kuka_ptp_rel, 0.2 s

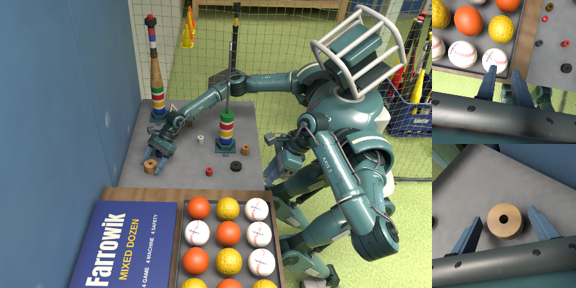R joints 80 22 -96 52 -80 33 -17, 712 -101 24, 53 45 -71, 65 -76 0, 74. L joints 109 69 -64 133 104 -103 58, 345 249 294, 42 -6 -91, -13 -99 0, 24. Torso joints 201. Base. Camera 598 928 1030, -11 -74 -66, -99 12 2

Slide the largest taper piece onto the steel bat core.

R: PTP_REL {A1 -0.04, A2 -0.08, A3 0.06, A4 -0.18, A5 0.09, A6 0.03, A7 -0.16}
L: PTP_REL {A1 0.00, A2 -0.05, A3 -0.01, A4 -0.03, A5 -0.02, A6 -0.01, A7 0.01}
